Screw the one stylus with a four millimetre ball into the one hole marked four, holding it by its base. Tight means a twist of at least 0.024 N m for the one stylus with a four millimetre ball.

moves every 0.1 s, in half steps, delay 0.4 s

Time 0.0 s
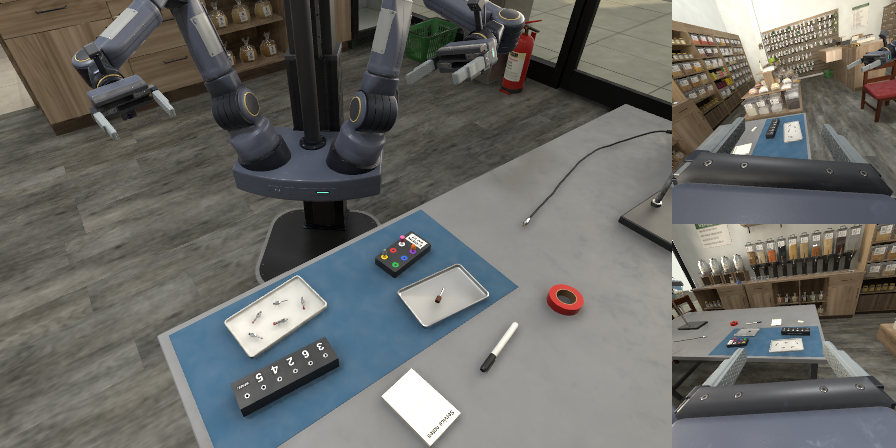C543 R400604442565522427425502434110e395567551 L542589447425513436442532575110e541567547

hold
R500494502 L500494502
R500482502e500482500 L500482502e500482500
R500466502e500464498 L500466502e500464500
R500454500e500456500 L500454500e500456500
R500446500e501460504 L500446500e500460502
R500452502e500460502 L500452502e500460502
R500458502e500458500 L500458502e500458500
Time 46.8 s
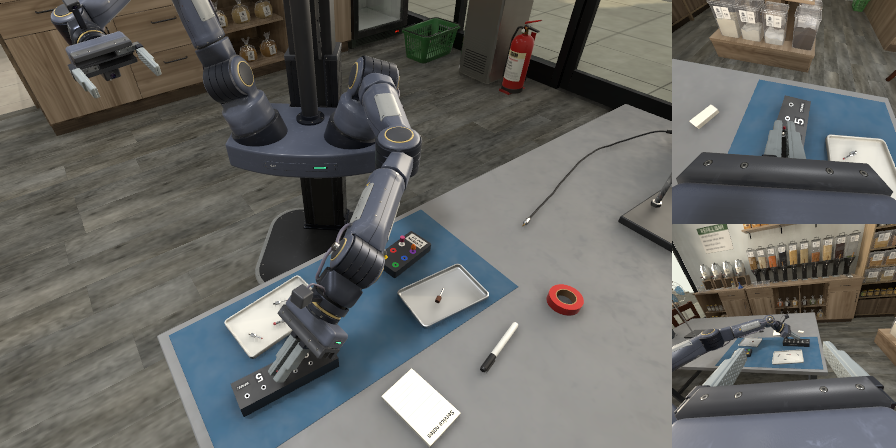C543 R399582442565522427425502434110e395544552 L468664337438562451438500578006e528626441

L503500503500500500510
L503500503500500500509
hold
hold
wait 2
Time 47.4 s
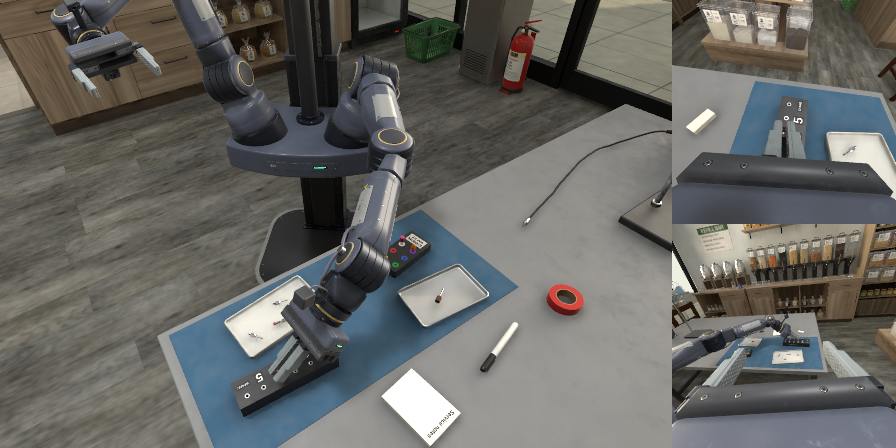C543 R399582442565522428425502434110e395544551 L468664337436561453441500581006e524627441

L500496500500490500500
L502496500500474500500
L504496501500464500500
L502498501500458500500
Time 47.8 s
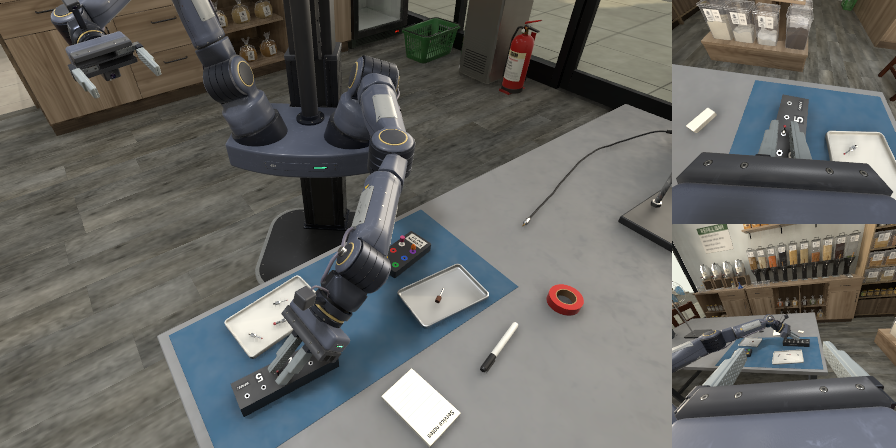C543 R399582442565522427425502434110e395544551 L468665337436561453441500581015e524627441

L500500502500456500500
L500500502500454500500
L502498501500454502500
L502498501500454502500
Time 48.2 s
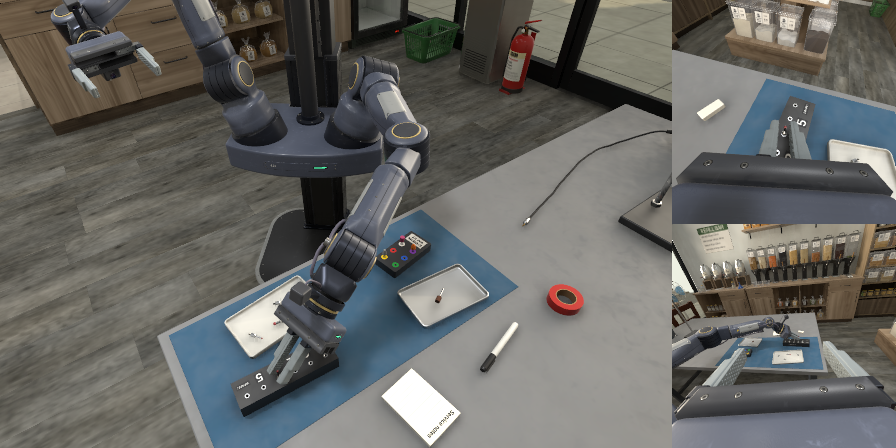C543 R400582442565522428425502434110e395544551 L468664336448562441426500567015e532624441

L504498501500452502500
L506496500500448500500
L506498500500436500500
L506498500500424500500
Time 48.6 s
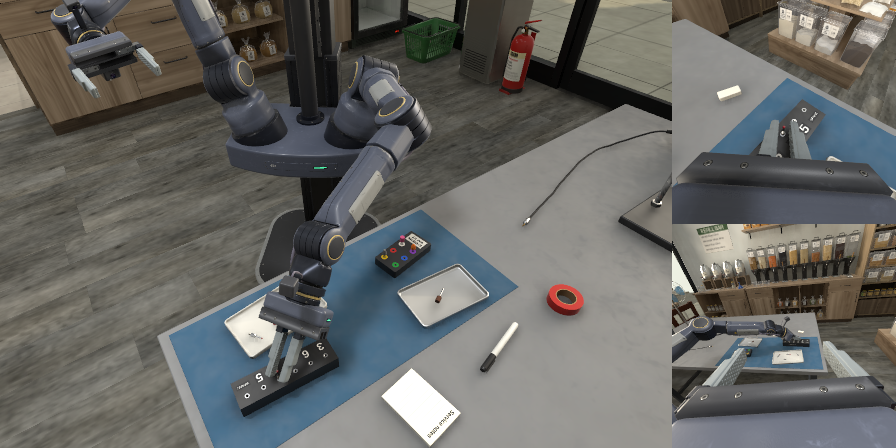C543 R399582442565522427425502434110e395544551 L468665336470561427408501538015e529610442

L505496503500434500500
L503498505500446502500
L504500507500462502494
L502502508500482500500
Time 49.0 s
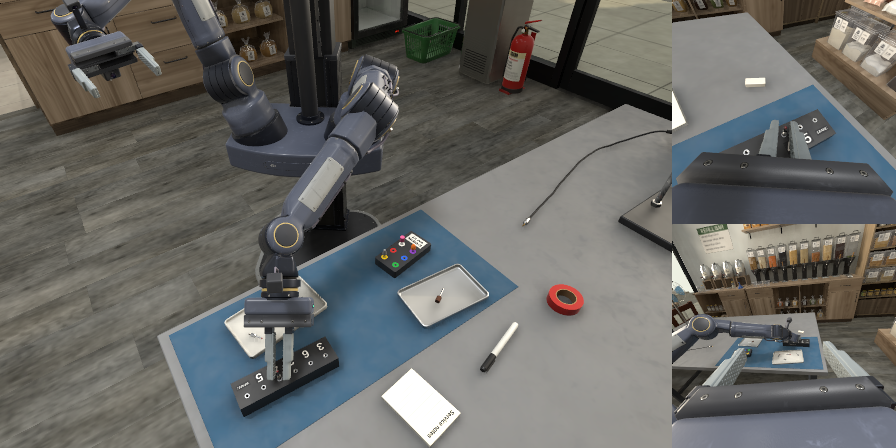C543 R399582442565522427425502434110e395544551 L469665336503561421400500497015e513603444

hold
hold
L502502501500500500497
hold
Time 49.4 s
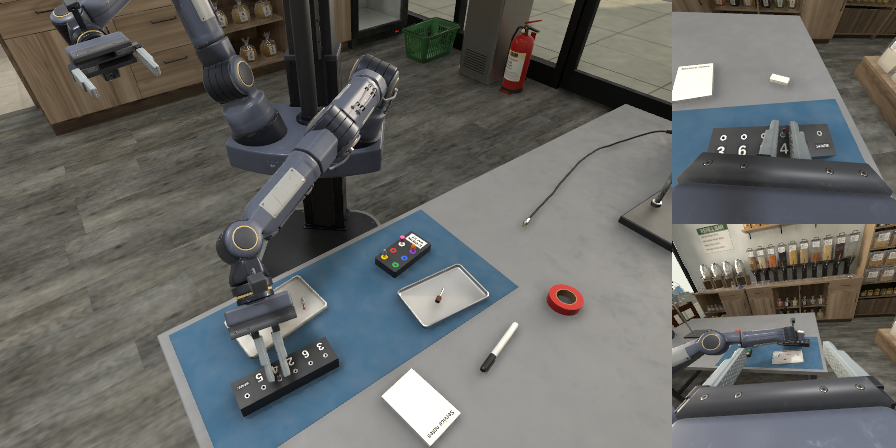C543 R399582442565522427425503434110e395544551 L470664336529562427407500462015e493615446

hold
hold
L502500501500510500497
L502500500500528500500
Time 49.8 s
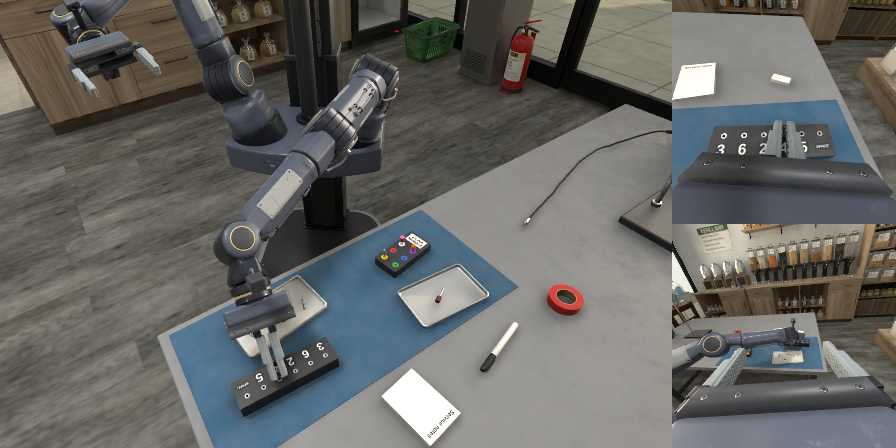C543 R399582442565522427425502434110e395544552 L470664336530561427408500462006e492616446

L502500500500542502500
L500500500502560500500
L499502502502574500500
L499502502500566500500
L499502502500554498500
